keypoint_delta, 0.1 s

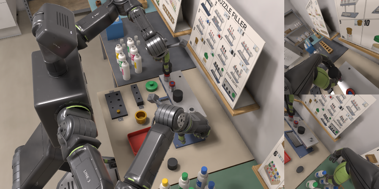R 115 835 570, -1 100 0, 81 1 59, 45, tips 15 17 124, 24 77 125, 7 77 125, -10 40 66, -21 39 60. L 59 894 981, 17 99 -1, 1 -1 -100, 33, tips 15 -22 124, 24 -70 125, 6 -69 125, -10 -43 56, -22 -42 51. Base. Camera 1151, -4 74 67, 100 5 0

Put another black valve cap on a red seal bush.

R500500499497500498504501503t500500500i500500500m500500500r500500500l500500500 L500505498500499511500500482t502479495i499512497m499510496r500501500l501500500 B500500500
